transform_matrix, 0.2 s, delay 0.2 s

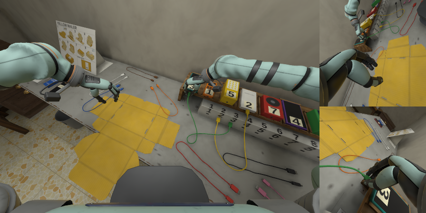R 511 -156 125, 0 0 -100, 41 91 0, 8, tips 14 28 105, 21 48 106, 6 49 106. L 389 195 217, 0 0 -100, -37 93 0, 28, tips 13 -19 104, 20 -59 105, 5 -60 105. Base. Head 0 48. Camera 123 0 536, 59 0 -81, 0 -100 0
right matrix: -0.912 0.411 0.000 0.511 0.411 0.912 -0.003 -0.156 -0.001 -0.003 -1.000 0.125; gripper: 0.008; thumb: 0.014 0.028 0.105; index: 0.021 0.048 0.106; middle: 0.006 0.049 0.106
left matrix: -0.930 -0.367 0.002 0.389 -0.367 0.930 -0.002 0.195 -0.001 -0.003 -1.000 0.217; gripper: 0.028; thumb: 0.013 -0.019 0.104; index: 0.020 -0.059 0.105; middle: 0.005 -0.060 0.105
base: 0.000 0.000 0.000
head: -0.001 0.839

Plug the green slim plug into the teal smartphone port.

right matrix: -0.916 0.397 0.063 0.514 0.396 0.918 -0.027 -0.157 -0.068 0.000 -0.998 0.129; gripper: 0.000; thumb: 0.014 0.046 0.099; index: 0.019 0.041 0.103; middle: 0.005 0.040 0.101
left matrix: -0.930 -0.367 0.002 0.388 -0.367 0.930 -0.002 0.195 -0.001 -0.003 -1.000 0.217; middle: 0.005 -0.059 0.105
